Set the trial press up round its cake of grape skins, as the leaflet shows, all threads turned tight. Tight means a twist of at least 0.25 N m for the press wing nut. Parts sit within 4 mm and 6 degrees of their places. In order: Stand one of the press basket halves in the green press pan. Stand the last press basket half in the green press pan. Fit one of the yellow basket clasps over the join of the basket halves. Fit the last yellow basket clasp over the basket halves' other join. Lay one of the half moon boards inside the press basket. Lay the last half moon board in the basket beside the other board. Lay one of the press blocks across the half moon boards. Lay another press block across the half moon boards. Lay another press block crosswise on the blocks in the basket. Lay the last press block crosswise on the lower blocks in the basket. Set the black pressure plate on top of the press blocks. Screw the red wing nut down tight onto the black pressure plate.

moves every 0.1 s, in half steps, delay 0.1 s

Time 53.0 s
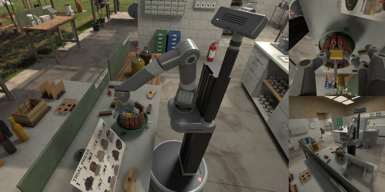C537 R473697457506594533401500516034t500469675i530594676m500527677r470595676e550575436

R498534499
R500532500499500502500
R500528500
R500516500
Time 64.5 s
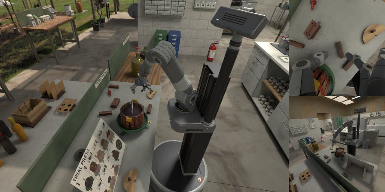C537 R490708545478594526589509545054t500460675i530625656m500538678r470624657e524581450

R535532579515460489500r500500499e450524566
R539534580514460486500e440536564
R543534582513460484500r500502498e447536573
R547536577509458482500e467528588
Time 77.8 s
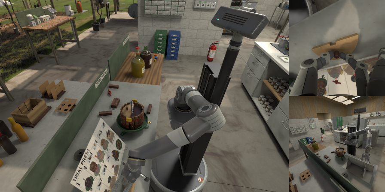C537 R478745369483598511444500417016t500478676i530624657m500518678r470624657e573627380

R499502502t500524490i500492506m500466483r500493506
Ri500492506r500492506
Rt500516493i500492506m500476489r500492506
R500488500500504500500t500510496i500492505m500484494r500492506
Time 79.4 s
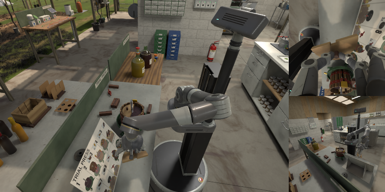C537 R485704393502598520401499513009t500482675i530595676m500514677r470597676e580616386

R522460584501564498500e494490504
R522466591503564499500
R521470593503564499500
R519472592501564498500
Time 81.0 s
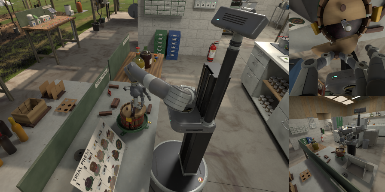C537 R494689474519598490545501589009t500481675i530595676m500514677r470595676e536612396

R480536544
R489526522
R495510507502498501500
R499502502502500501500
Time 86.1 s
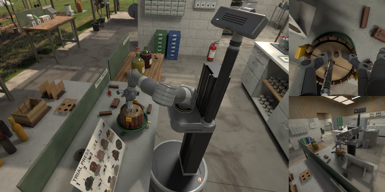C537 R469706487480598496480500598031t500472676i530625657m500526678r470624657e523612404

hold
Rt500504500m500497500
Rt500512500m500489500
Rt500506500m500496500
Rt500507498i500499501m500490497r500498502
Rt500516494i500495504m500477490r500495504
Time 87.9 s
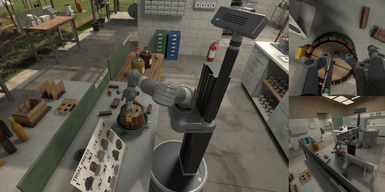C537 R469706487480598496480500598009t500482675i530601674m500514676r470597675e523612403

R499502497499498497500
hold
R500502500500498500500
hold
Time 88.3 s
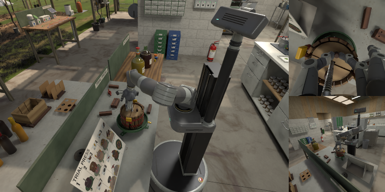C537 R468707486481598496479500598009t500482675i530601674m500514676r470595676e523612404

hold
R499500502t500511496m500484493
Rt500500501m500499500
R500500500t500499500m500501500
R500496500t500497500m500502500
R502478501t500496499m500503499
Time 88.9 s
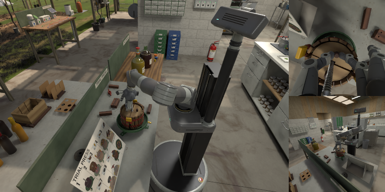C537 R468706486481598496478500598012t500481675i530601674m500516677r470595676e523612404

R499458502502500501500t500492500i500507496m500508500r500508496
R487452506507490505500t500483500i500514491m500518501r500517491
R471454512513480510500t500477501i500517488m500524502r500517490
R446458526521468517500t500473500i500515489m500527501r500516489e508496497
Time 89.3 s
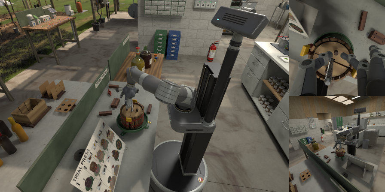C537 R467699487479598497475497597030t500472675i530607670m500525677r470603672e527609404

R425466537530456523500t500471500i500510492m500528500r500514490
R411480544532452523500t500472500i500506495m500528500r500511492
R408498547530452521500t500475500i500503497m500523500r500506495
R407518549529452514500i500502498e448504539
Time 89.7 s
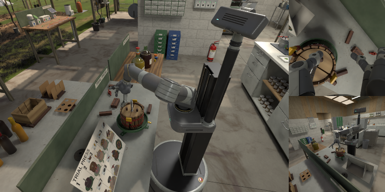C537 R452692494464593507450474582096t500440676i530622659m500560678r470622659e526607406

R409534545527452509500r500502498e435514543
R416554542527452502500
R428570540529452497500t500499500
R437584533529454488500
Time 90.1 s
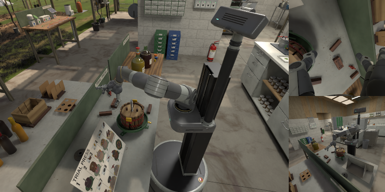C537 R432699504456589511426457552125t500425676i530624657m500573678r470622659e512609416

R448592528530456478500e434570525
R458592524530458469500e440584515
R468590520531462461500r500503497e447592509
R476584516531466456500e455596505
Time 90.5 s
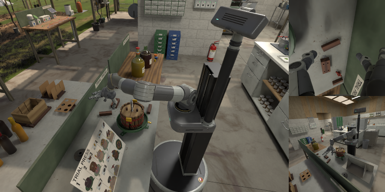C537 R420718511466593517408464513126t500424676i530624657m500573678r470622659e498623422

R482574512528470457500e463592507
R488556508520480465500
R493536506514488476500
R499518504507494488500
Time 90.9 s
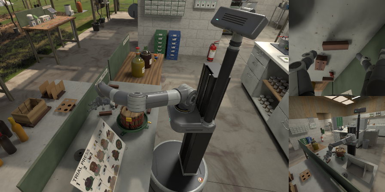C537 R416734514491595531401494488126t500424676i530624657m500573678r470622659e489642424

hold
hold
R500500500
R499502502
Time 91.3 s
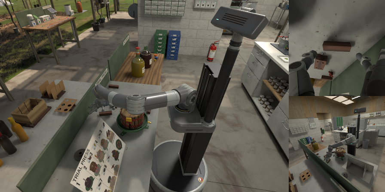C537 R416736514495594534401500485126t500424676i530624657m500573678r470622659e488646424

R500514506502498501500
R498526510
R497536512499498502500
R498536514
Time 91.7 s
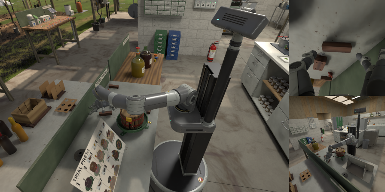C537 R416739515495594534401500484126t500424676i530624657m500573678r470622659e487647425

R499532513e493522508
R498526510
R499516504
hold
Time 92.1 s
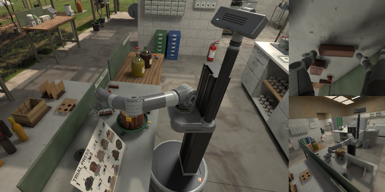C537 R416746518494594534401500483126t500424676i530624657m500573678r470622659e486651427

hold
Rt500504500m500496500r500503497
Rt500512500m500488500
hold
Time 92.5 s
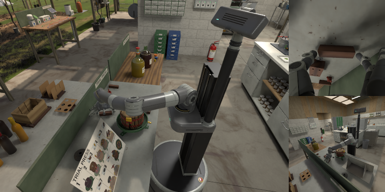C537 R416747518494594534401499483124t500425676i530624657m500572678r470622659e486652427

Rt500509500m500495500r500503497
Rt500494500
Rt500497501i500498502m500492501r500502498
Rt500503501i500493506m500486501r500498501
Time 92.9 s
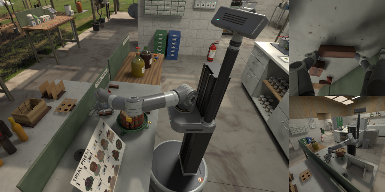C537 R416747518494594534401499483109t500433676i530624657m500564678r470621660e486652427

Rt500511501i500493506m500482500r500494504
R500496500i500492506r500493505
R500476500500502500500t500513500i500492506m500484499r500496503
R503450497500504500500i500492506r500499501
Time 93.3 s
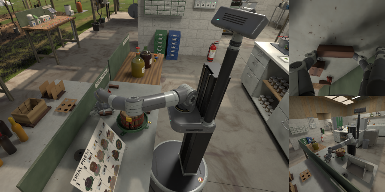C537 R416747518494594534401499483105t500431677i530617663m500559679r470610668e486652427

R511424483500508500500i500492505r500501499e516462481
R520410467500512500500t500511500i500492505m500483499r500501499e526458467
R527404455500514500500i500492505e534454460
R534406449501514498500i500492504r500502498e539454457
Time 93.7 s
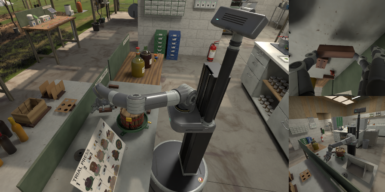C537 R418732514495594534401499489105t500432676i530607670m500560679r470606672e489644423

R537412446501514498500e544456455
R540416443499514497500t500510501i500496502m500484499e548458457
R546420439499514497500t500509501i500495502m500485499e550462456
R551424438501514498500m500486500e555464455
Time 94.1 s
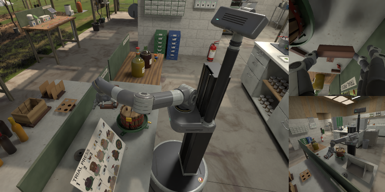C537 R426712503498594534400499499105t500432676i530599674m500560678r470602674e499633413

R557430434501514498500t500509501e562466454
R563438435499514497500t500511501m500484500e565470455
R571448436499514497500m500483499e571476453
R581460438499514497500r500506496e576480451
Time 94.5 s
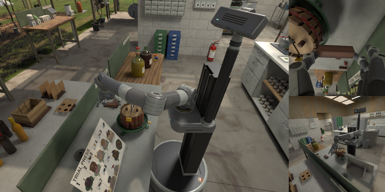C537 R438697489502594534400498509105t500431676i530595676m500560678r470602674e513626402

R591482446e580488450
R598502460501504498500
R602516476
R599522490e570500470
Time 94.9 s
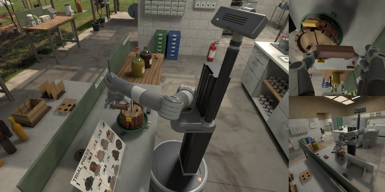C537 R458692477503594534401498515105t500431676i530595676m500559678r470603674e532623391

R580516500e551502480
R554506505e532498491
R527500502e513496499
Re502498501
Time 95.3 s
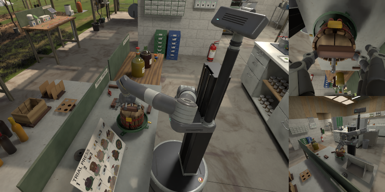C537 R475695477504594534401498515105t500431676i530595676m500559678r470603674e545623386

hold
R500500500
R502502501
R499518502496502499500
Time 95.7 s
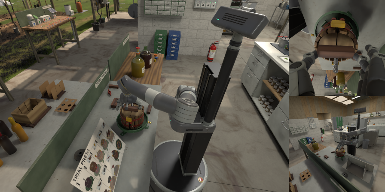C537 R476695477505594534401499516105t500431676i530595676m500559678r470603674e545623386

R497536503496504499500
R496542505
R498538499e489522496
R501522498498500499500e493514497
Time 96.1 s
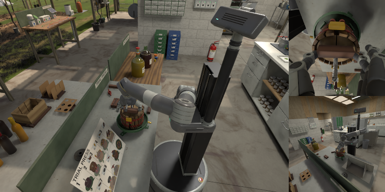C537 R476702477506594533402500517105t500431676i530595676m500559678r470603674e542624386

hold
hold
hold
R500500500500500500500t500506500m500492500r500503498
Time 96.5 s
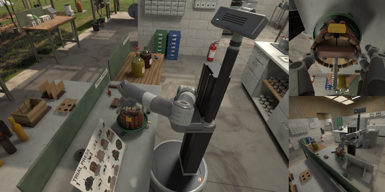C537 R476704477506595532402501517105t500431676i530595676m500559678r470603674e541626386

Rt500499500m500499500r500501500
Rt500498500m500501500
R499496502t500497500m500502500
R499480502m500502500r500501500
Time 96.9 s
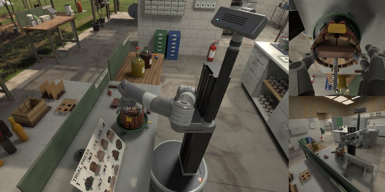C537 R476704477506594532402500517108t500429676i530595676m500561678r470603674e541626386

R500460500i500502499m500502500
R500440500t500498500i500509496m500505500r500506496
R502426501t500497500i500517491m500509500r500508494e517464511
R501420503t500498500i500517490m500507500r500515489e514466512
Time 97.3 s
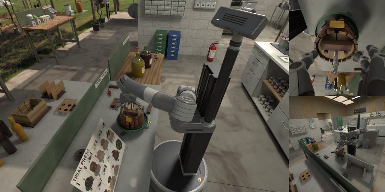C537 R476694477506595532402500517115t500427676i530600674m500565678r470605673e543621388

R500424504t500501500i500516489r500513491
R504444512t500503500i500513490
R505464519t500502500i500510492r500511490
R503482514i500506495r500506494
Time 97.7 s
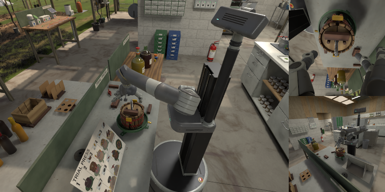C537 R476679479506595532402500517120t500427676i530620661m500570678r470617664e546614391

Rr500506494
Rr500504497
Ri500501499
R501500503499502502500t500504500m500495500
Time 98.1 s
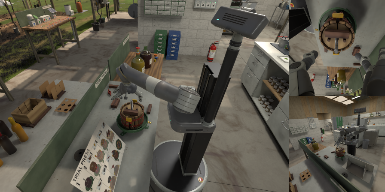C537 R476678480506595532402500517119t500428676i530624657m500570678r470625657e546612392

R507502516496508509500t500512500m500487500
R515504532493518519500m500487500
R519506555488530530500t500509500m500487500
R516508573483538536500t500505500m500487500e468488520
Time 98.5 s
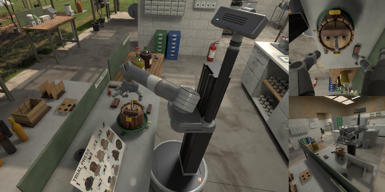C537 R478679485500596528404492527097t500437676i530625657m500558678r470625657e546611392

R509508584483542536500t500505500m500488500e449488529
R504508588486546535500t500507500m500488500
R498512590487550533500t500509500m500488500
R497518594487552532500t500509500m500488500
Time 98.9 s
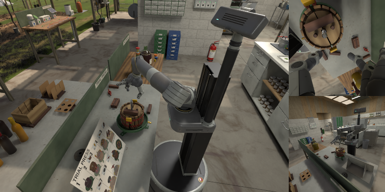C537 R479681503481596519424473559076t500443676i530625657m500543678r470625657e535608399

R496526595490554526500t500511500m500495500
R499532592491556522500t500511500m500496500e413520556
R507544589490558520500t500512500e410532557
R514556583490558515500t500503500m500499500e412540557
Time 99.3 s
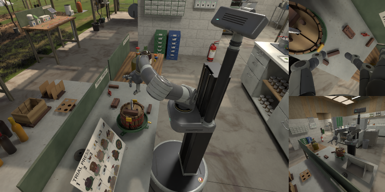C537 R479687524471594520461469587056t500455676i530625657m500535678r470625657e517609411

R522568574488558513500t500503499i500498502m500493499r500498501e418550553
R527578561488558513500t500504500i500501500m500499500r500500499
R532586543486558507500t500505500r500501499
R536590529483558504500t500505500
